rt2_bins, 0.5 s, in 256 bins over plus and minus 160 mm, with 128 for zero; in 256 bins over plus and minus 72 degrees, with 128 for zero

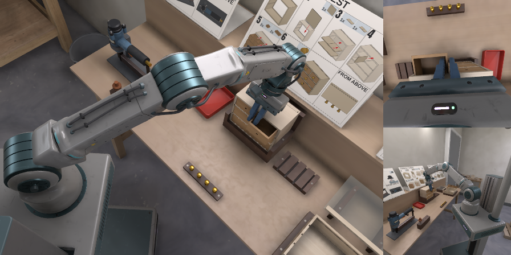R 307 -546 177, -24 23 -94, 69 72 0, 11. Base. Camera -240 -341 1030, 51 -2 -86, 4 -100 4

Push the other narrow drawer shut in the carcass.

0 128 128 139 128 128 128 228 128 128 128
